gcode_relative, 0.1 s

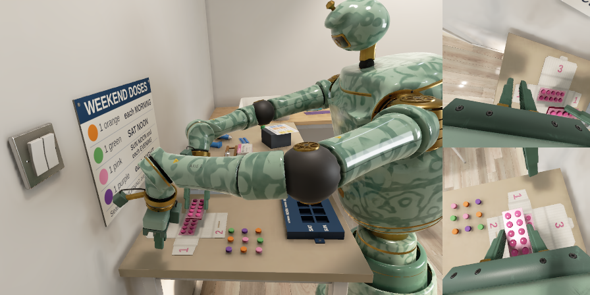R 603 157 868, 5 50 -86, 100 0 6, 44. L 666 300 861, 21 -17 -96, 1 -98 18, 14. Base. Camera 434 831 1283, 12 -93 -34, -99 -10 -8

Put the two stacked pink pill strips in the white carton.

T1 G91 G1 X6.4 Y0.0 Z-10.7 A0.1 B-0.8 C0.0 S41.0
T2 G91 G1 X-0.8 Y0.2 Z-0.3 A0.0 B0.0 C0.0 S11.3
